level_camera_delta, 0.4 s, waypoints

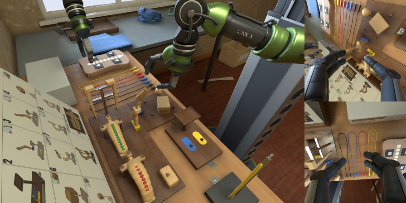R -249 353 633, 1 100 0, -52 0 85, 41, tips 0 -30 145, 12 28 146, -12 28 146. L 18 343 477, -50 80 34, 55 59 -59, 44, tips 0 31 146, 12 -30 147, -12 -30 147. Base. Camera 558, 1 69 73, 100 -2 0

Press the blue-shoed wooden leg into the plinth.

R500500500t500500500i500500500m500500500 L486552508500501500501t500500500i500500500m500500500 B500500500
